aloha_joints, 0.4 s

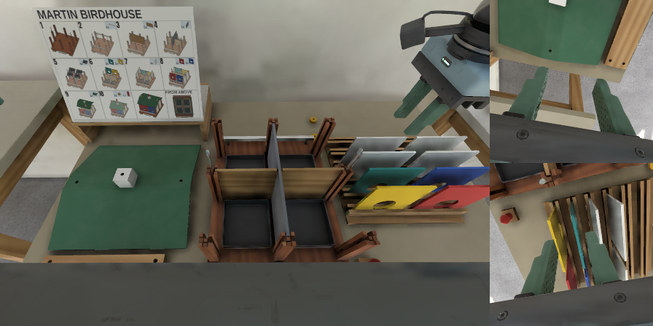R joints 147 59 -110 112 -71 89 -40, 448 -293 1058, 1 4 -100, 100 2 1, 32. L joints 146 72 -100 107 -75 107 -52, 423 410 1103, -1 1 -100, -100 -2 1, 50. Torso joints 421. Base. Head 0 56. Camera 178 0 1317, 57 0 -82, 0 -100 0
[2.555, 1.260, -1.739, 1.874, -1.303, 1.866, -0.914, 0.46, 2.570, 1.022, -1.922, 1.962, -1.238, 1.557, -0.697, 0.29, 0.421, 0.000, 0.000, 0.000, -0.002, 0.970]

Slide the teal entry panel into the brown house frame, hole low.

[2.555, 1.260, -1.738, 1.873, -1.303, 1.866, -0.915, 0.46, 2.473, 1.164, -1.971, 1.943, -1.400, 1.536, -0.849, 0.29, 0.421, 0.000, 0.000, 0.000, -0.002, 0.970]
